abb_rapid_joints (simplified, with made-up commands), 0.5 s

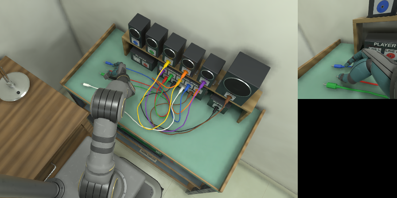R joints -22 45 3 110 -39 -36 82, 491 315 44, -8 77 -64, 100 8 -3, 13, tips 12 21 104, 13 58 106, 5 37 62. Torso joints 589. Base. Camera 111 -148 1062, 32 21 -92, 56 -83 0
MoveAbsJ [-21.9,44.7,2.8,109.6,-39.1,-35.6,81.9], v10, fine, tool0;
g_MoveTo 13.4;
Set_thumb [12.1,21.2,104.4];
Set_index [12.6,57.7,105.6];
Set_middle [5.5,36.6,62.0];
Set_torso [589.0];
Set_base [0.0,0.0,0.0];

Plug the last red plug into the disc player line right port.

MoveAbsJ [-19.8,51.1,3.5,104.7,-46.2,-38.1,83.3], v60, fine, tool0;
g_MoveTo 13.3;
Set_thumb [12.3,21.3,104.5];
Set_index [12.6,58.2,105.2];
Set_middle [5.4,36.5,61.5];
Set_base [0.1,0.0,0.0];
